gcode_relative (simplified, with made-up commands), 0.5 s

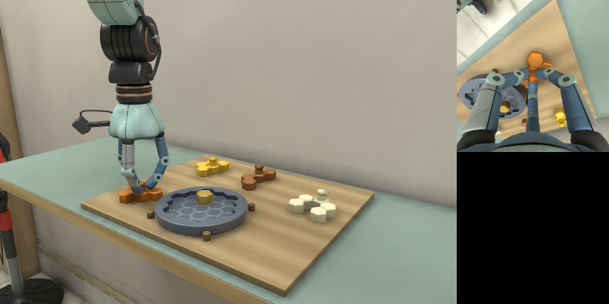R 450 212 45, -1 0 -100, 87 50 -1, 14, tips 0 -16 147, 12 8 147, -13 7 146. Camera 56 -319 303, 74 61 -30, 63 -77 -1

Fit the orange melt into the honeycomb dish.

G91 G1 X0.0 Y0.0 Z0.0 A0.0 B0.0 C0.0 S0.0
M100 (thumb) 0.0 8.3 -5.1
M100 (index) -10.9 -5.2 -7.2
M100 (middle) 9.6 -5.6 -7.0
